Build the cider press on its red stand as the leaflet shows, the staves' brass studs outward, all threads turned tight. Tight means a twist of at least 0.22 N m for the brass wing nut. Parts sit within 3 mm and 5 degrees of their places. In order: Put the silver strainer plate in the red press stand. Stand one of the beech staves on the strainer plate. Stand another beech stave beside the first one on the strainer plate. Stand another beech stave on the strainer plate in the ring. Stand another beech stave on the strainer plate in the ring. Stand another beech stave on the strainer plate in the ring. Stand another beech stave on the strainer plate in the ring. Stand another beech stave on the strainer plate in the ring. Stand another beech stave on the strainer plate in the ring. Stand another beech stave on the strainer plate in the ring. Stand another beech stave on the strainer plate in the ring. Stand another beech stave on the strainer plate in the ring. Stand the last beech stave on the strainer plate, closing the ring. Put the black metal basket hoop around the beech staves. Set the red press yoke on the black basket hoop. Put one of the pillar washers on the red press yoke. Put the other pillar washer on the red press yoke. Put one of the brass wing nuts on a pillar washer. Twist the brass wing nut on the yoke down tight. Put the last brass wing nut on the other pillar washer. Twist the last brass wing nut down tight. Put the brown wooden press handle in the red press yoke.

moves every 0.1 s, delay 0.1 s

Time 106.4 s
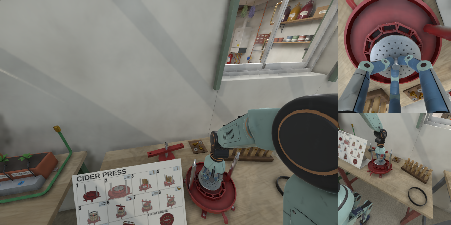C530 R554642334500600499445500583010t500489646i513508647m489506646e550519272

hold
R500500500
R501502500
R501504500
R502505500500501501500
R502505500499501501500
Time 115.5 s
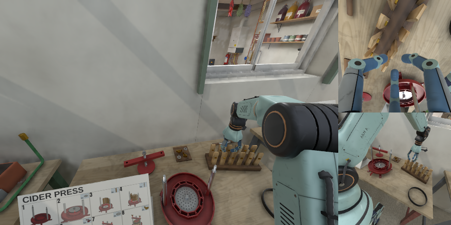C530 R584625366500600501498501400032t500476647i521512647m479512646e562530289

R503504498499500500500
R501510499
R498514501
R497510501
R499505500
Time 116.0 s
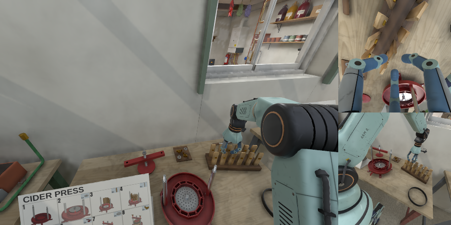C530 R585629366500600500498500400032t500476647i521512647m479512646e562531290

R500501499500501500500
hold
hold
R500507501
R501514501
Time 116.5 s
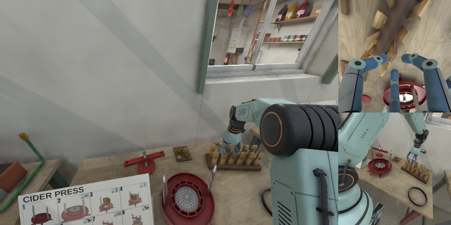C530 R584630366500600500497500400032t500476647i521512647m479512646e562532291

R501517501
R500515501t500505500i496497500m504498500
R500510501
Rt500505500i495497500m504498500
Rt500505500i495497500m504498500
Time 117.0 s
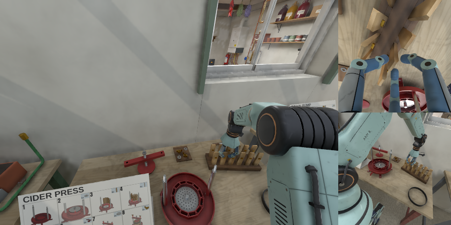C530 R585637367500600500497500400025t500480647i518510647m482510646e563534293

Rt500505500i495497500m504498500
Rt500505500i495497500m504497500
Rt500505500i495497500m504497500
Rt500503499i496498498m503498499
Rt500509495i489493493m510493494
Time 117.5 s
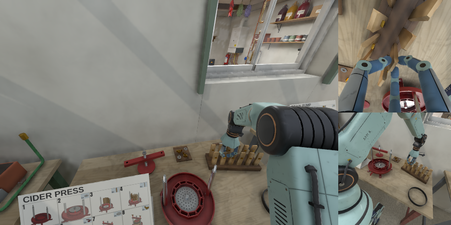C530 R585637367500600500497500400014t500485648i512507648m487509647e563534293

Rt500515491i484489488m517489488
R500499500t500516491i485488489m516489489
R500491500t500517491i489488491m511489492
R500483499i490487492m509489493
R498479498500498500500
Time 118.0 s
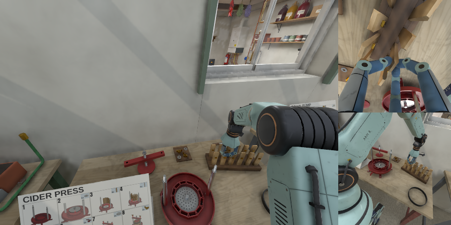C530 R585634367500600500497500400005t500486646i506507644m494507643e562533292

R495478495500495500500i490486492
R488475488500487499500
R479473481499478499500i491486492m508488493
R466471474499468498500
R455474471499461498500t500516491i486489489m513490491
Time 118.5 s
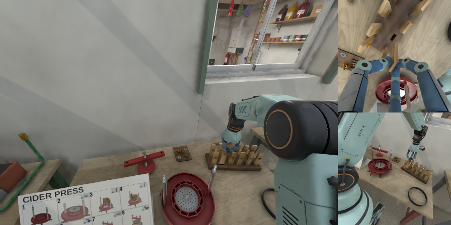C530 R578621360501600500522500402005t500486646i506506644m493506644e557524280

R446479470499458498500
R443484471498459498500
R445486469498461498500
R448487466498461499500
R454492458498457499500
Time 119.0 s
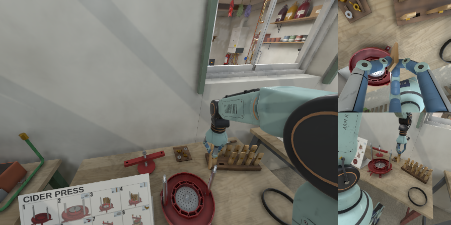C530 R550611344505600501583496444005t500486646i505506644m494506644e549515261

R463500453497455498500
R476511454497458498500
R489521460497465499500
R496523474497477499500
R499519487498488500500
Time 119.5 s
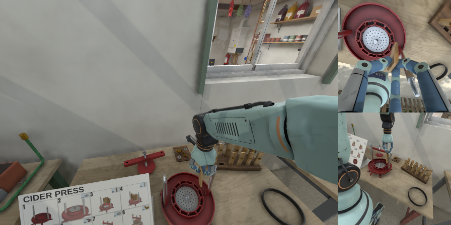C530 R536616321508600502599492513005t500486646i505506644m494506644e550511247

R499511495499495500500
R500504498
R500500500
Ri488488490
hold
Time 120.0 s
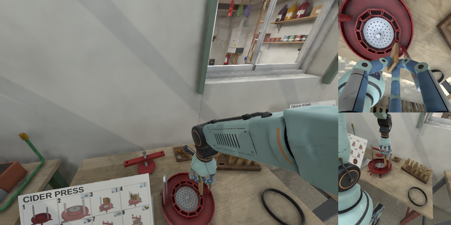C530 R536620319508600502598492521005t500486646i505506644m494506644e550511247

hold
R501501500
R502503501499501501500
R502505502
R501505501
R500505500
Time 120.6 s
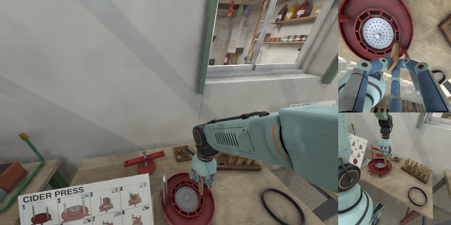C530 R537622320507600501598493520005t500486646i505506644m494506643e550511249

R500506500
R500506500
R500506500500500499500
R502504500501500495500
R503502500502500490500
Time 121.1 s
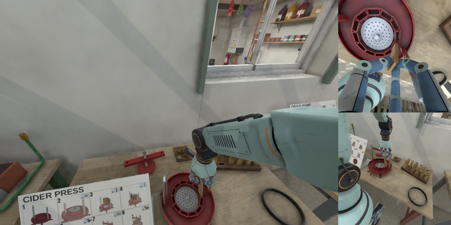C530 R537625320510599501598490520005t500486646i505506644m494506644e549512251

R504501500503500488500i487489490
R504502501503500488500
R503504501502500491500
R501505501501500495500
R501505500
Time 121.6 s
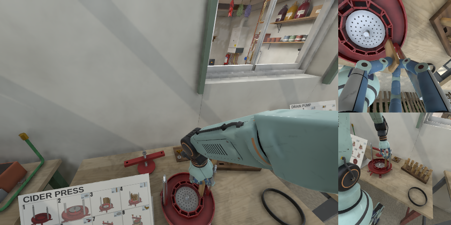C530 R539626320527596505594473519006t500487645i505508645m494508644e548513254

R501505500
R501506500
R501506500500500500500
R501505500
hold
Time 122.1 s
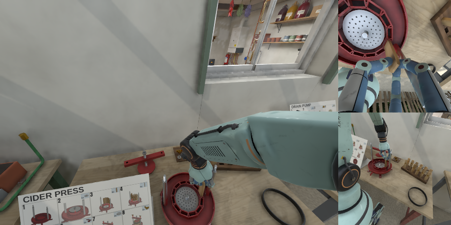C530 R539628320527596505594473519006t500488645i505508645m494509644e547513255

R500500500
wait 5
R501500500t500513494i488489490m511490491
Rt500505497i497494495m503495496
Rt500494501i509501501m492501501
Rt500490501i513504502m487504502
Rt500490502i514504503m486504503
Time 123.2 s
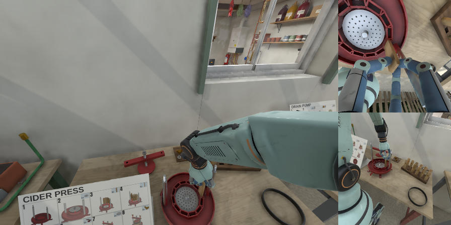C530 R540628320527596505594473519017t500482646i512509645m488510645e547513255

Rt500494501i510503502m491502502
Rt500499500i504500500m497500500
hold
R500497500i499500500m501500500
R500490500
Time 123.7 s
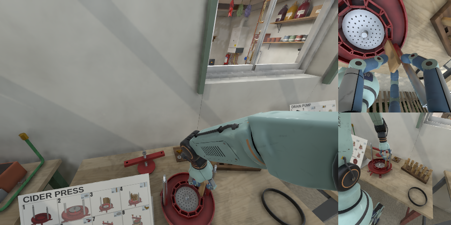C530 R540628320527596505594472519030t500477646i520511646m480511646e547513254

R499483502500502501500t500499500i500501500m499501500
R498481507502506503500
R497480515503514507500i501500500m499500500
R497479525504525511500
R502481536504533514500
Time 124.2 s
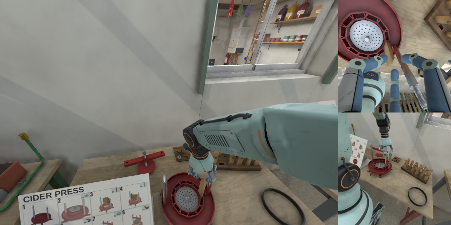C530 R538618326519598504598482497032t500476646i521512647m479512646e548512253

R512488546504538516500
R522496552502539516500
R530504552500536514500
R537508552499536514500
R539509549497535514500
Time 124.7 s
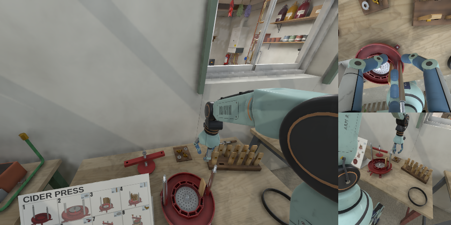C530 R549616353492600502575507434032t500476646i521512647m479512646e551519272

R541511548495536514500
R541515548493538515500
R537519543491536514500
R531524535491532513500
R523525527492526510500
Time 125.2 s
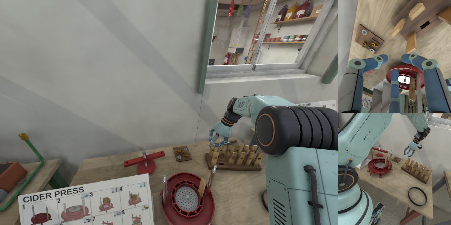C530 R569624377467594501515506401032t500476646i521512647m479512646e565538297

R514520518494517507500
R507513509497510504500
R503506503
hold
R500500500
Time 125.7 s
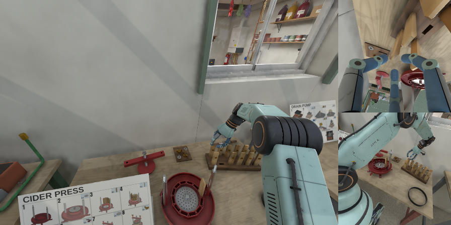C530 R573630382461592501497500400032t500476646i521512647m479512646e570546303

hold
R499503500
R499509501
R499514501
R499516501499499499500
R499513501t500505500i496498500m504498500
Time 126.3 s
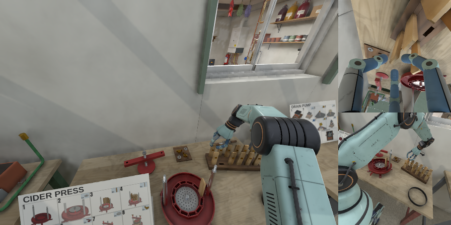C530 R573634382461592501497500400032t500476646i521512647m479512646e570548305

R500507500500500500500
Rt500505500i495497500m504498500
Rt500505500i495497500m504498500
Rt500505500i495497500m504498500
Rt500505500i495497500m504498500
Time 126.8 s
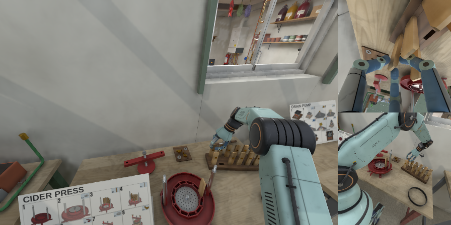C530 R573637382461592501498500400019t500483646i515509647m484509647e570549305

Rt500501500i495497500m504498500
Rt500503498i496497497m503498498
Rt500509495i490493493m510493494
Rt500516492i485490489m516490490
R500497500t500517492i485489490m515489490
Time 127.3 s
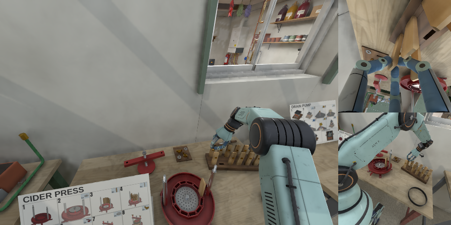C530 R572637382461592501498500400008t500485646i508507645m491507644e570549305

R500489500t500517491i489489492m510490493
R499482500500499500500m508489493
R498479499500498499500i491488492
R495478495502493498500m507488493
R489476488504483495500
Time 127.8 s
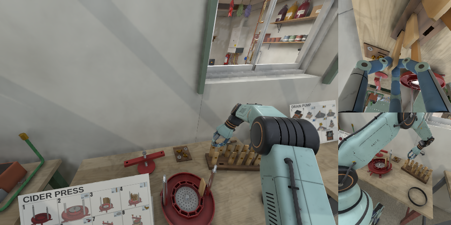C530 R572629382462593500501500400005t500486646i506506644m493507643e569545302

R483475481505473493500i492487492
R477474476505463491500
R473477472505458491500i493486493m506488494
R472482468504455492500
R472486464502453492500
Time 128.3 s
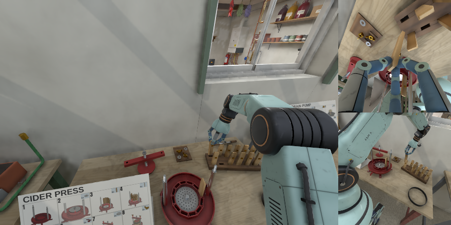C530 R561617369478597491559506419005t500486646i506506644m493506643e558532291

R472488462499453493500
R472490459497452494500i494486493m505487494
R472492456494452496500
R472496456492453497500
R474503460490454498500t500518490i495486494m504488495
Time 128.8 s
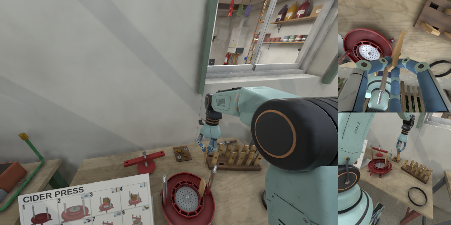C530 R547612347502598479600497495005t500485646i506505644m493506643e548522277

R477510464489457499500
R481515471489462500500
R485517478489470501500i496485494m503487495
R489516486491479501500
R494511493495488501500
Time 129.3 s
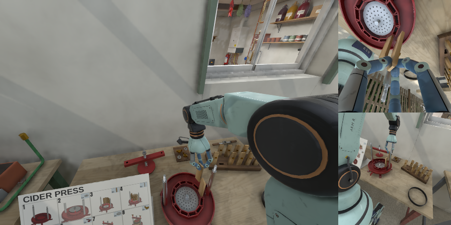C530 R537618331521593469579502561005t500485646i506505644m493505644e543521275

R498505497498495500500
hold
hold
Rt500519489i497486494m502487495
R500500500500501501500
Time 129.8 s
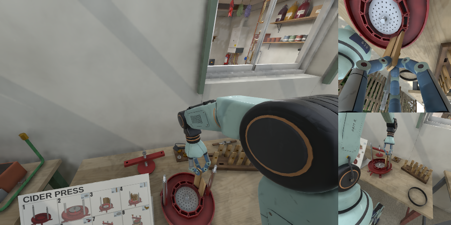C530 R536620329523592468575504566005t500485646i506505644m493505644e542522275

R500502499500502501500t500517492i487491490m513492491
R500504499500502501500
R500506500
R500506500
R500506500
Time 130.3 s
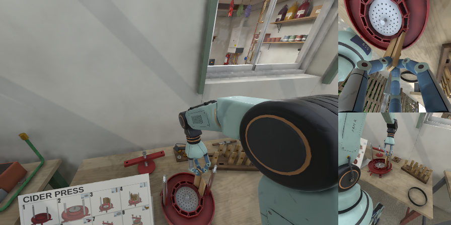C530 R536622329521592468576505565005t500486646i505506644m493506644e542522276

R500506500
R500506500
R500500500
hold
hold
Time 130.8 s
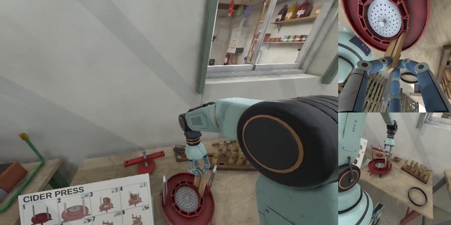C530 R536623329521592468576505565005t500486646i505506643m494506643e542522276

hold
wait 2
R500499500
R500498500
R500497500
R500498500500500502500
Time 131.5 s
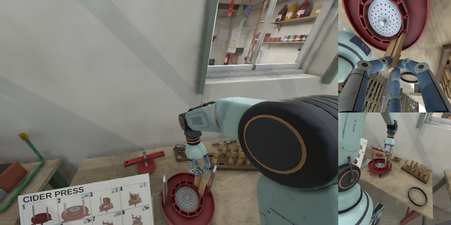C530 R536622329521592468576505565005t500486646i505506643m494506643e542522276

R500500500
R500503500500499501500
R500505500
R500506500
R500506500
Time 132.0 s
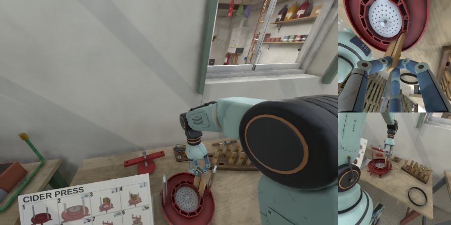C530 R536624329520593468575507565005t500486646i505506643m494506643e542522277

R500506500
R500506500
R500505500
R500505500
R499506500
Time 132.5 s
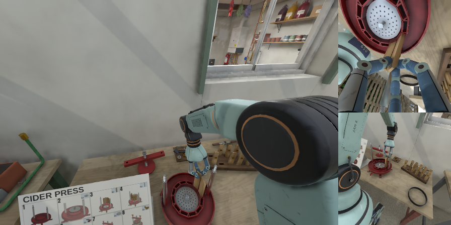C530 R536627329520593468575507565005t500486646i505506643m494506643e542523278

R499506499
R500506499
R500505500
R500500500
hold
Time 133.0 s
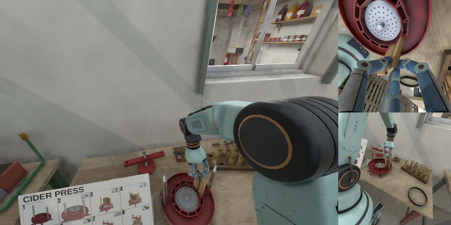C530 R536629329520593468575507565005t500486646i504506643m494506643e542524279

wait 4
Rt500515492m511491492
Rt500507496i495495496m506496496
Rt500499500i501500500m500501500
Rt500498500i502501500m498501500
Rt500496500i503502500m496502500
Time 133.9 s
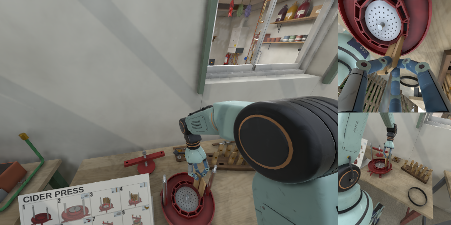C530 R536629329520593468575507565009t500484647i506507644m492508644e542523279

Rt500493500i509504501m492503501
Rt500493500i511504502m491503502
Rt500496500i510503502m492503502
Rt500499500i506501502m495502502
R500495500t500501500
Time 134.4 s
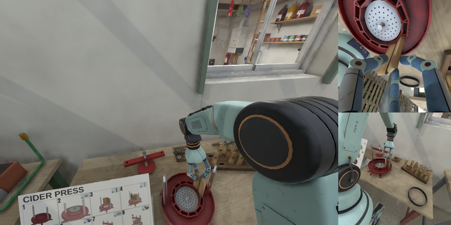C530 R536629329520593468575507565028t500476647i518511646m482511646e542523279

R500488500t500499500i503501501m497501501
R501483502501503499500t500499500
R501481505502506499500
R506479513505514497500
R514477521508524495500
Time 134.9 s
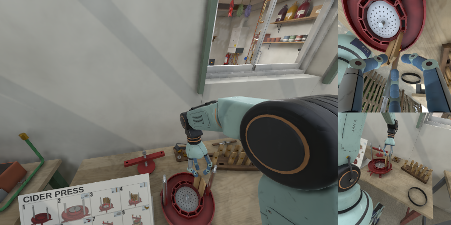C530 R537620332518593470582502557032t500476647i521512647m479512647e543522276

R525481529510533493500
R536487535512540493500
R543494537513542493500
R547499537513542493500
R548502537512541494500
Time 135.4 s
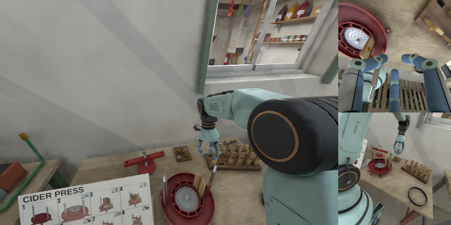C530 R556614350512597479598485488032t500476647i521512647m479512647e549524281

R548502537511542496500
R548504537511544497500
R548506537511545497500
R546512535510544498500
R544520533509545500500
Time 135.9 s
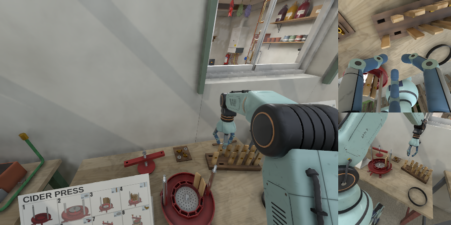C530 R581617370505599490556489418032t500476647i521512647m479512647e560534294

R541525529508542501500
R535527524507536501500
R525523517506527500500
R516518511504518500500
R508511506502510500500
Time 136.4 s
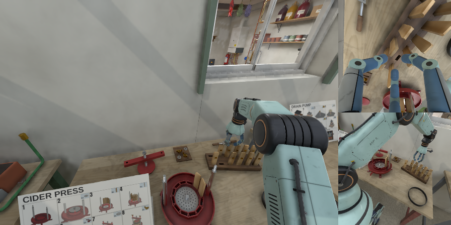C530 R597629381500600499501499400032t500476647i521512647m479512647e570545302

R503505502
hold
R500500500
hold
R500505500
R500511499
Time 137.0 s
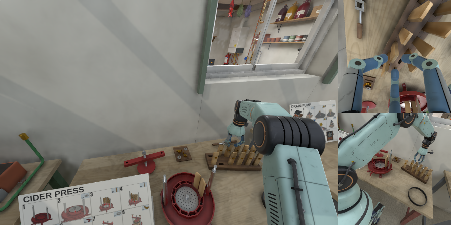C530 R598630382500600500498500400032t500476647i521512647m479512647e570546303

R500515499
R500516499t500502500i499499500m501499500
R499512500501500500500t500505500i496497500m504497500
Rt500505500
R500500500t500505500i495497500m505497500
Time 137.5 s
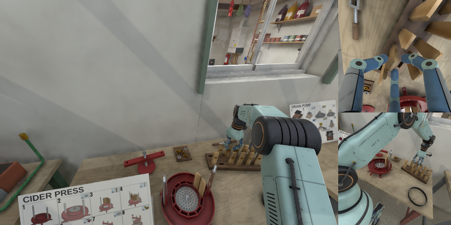C530 R598637381500600500498500400027t500479647i519511647m481511647e570547304

Rt500505500i495497500m505498500
Rt500505500i495497500m505498500
Rt500505500i495497500m505497500
Rt500501500i495497500m501499500
Rt500505497i494496496m506496496
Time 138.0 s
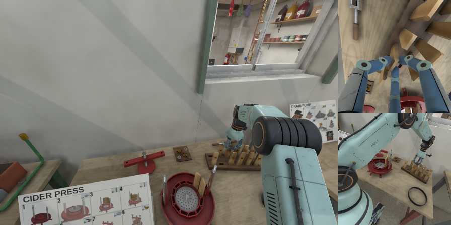C530 R598637381500600501498501400014t500485647i513508647m487508647e570547304

Rt500511494i488492492m513492492
Rt500517490i483489487m518488487
R500495500t500517491i487489490m513489491
R500487500t500517491m510489493
R499480499500498500500i490488492m509489493
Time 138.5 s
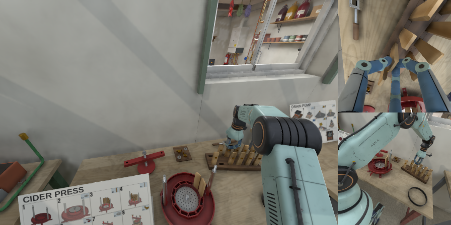C530 R598635381500600501498501400005t500486646i506506644m494506644e570546303

R498479497500496500500m509488493
R492479491499488500500i490487492
R485478485499477500500
R478475478499466501500
R472471472499457501500i491486492m508487493
